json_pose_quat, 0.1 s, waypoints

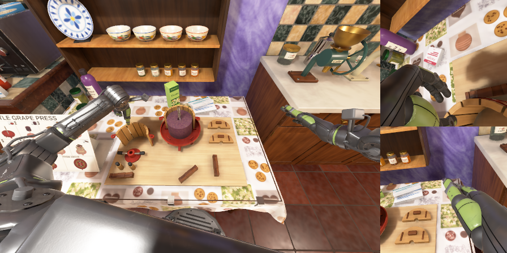R 460 -240 285, 7 67 -74, 99 -10 1, 28, tips 55 104 74, 26 141 100, 5 154 102, -18 145 97, -40 123 85. L 470 432 160, -20 9 -97, -79 -60 11, 28, tips 15 -25 124, 24 -68 125, 6 -68 125, -10 -40 66, -21 -39 60. Base. Camera 96 17 675, 61 14 -78, 22 -98 0
{"right": {"position": [0.460, -0.240, 0.285], "rotation": [0.239, -0.692, -0.626, -0.269], "gripper": 0.028, "thumb": [0.055, 0.104, 0.074], "index": [0.026, 0.141, 0.100], "middle": [0.005, 0.154, 0.102], "ring": [-0.018, 0.145, 0.097], "little": [-0.040, 0.123, 0.085]}, "left": {"position": [0.470, 0.432, 0.160], "rotation": [0.003, 0.888, -0.445, -0.112], "gripper": 0.028, "thumb": [0.015, -0.025, 0.124], "index": [0.024, -0.068, 0.125], "middle": [0.006, -0.068, 0.125], "ring": [-0.010, -0.040, 0.066], "little": [-0.021, -0.039, 0.060]}, "base": [0.000, 0.000, 0.000]}

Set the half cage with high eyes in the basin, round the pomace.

{"right": {"rotation": [0.239, -0.691, -0.626, -0.270], "index": [0.026, 0.144, 0.096], "ring": [-0.018, 0.144, 0.098]}, "left": {"position": [0.470, 0.431, 0.160], "gripper": 0.029, "thumb": [0.015, -0.026, 0.124], "index": [0.024, -0.069, 0.125]}}
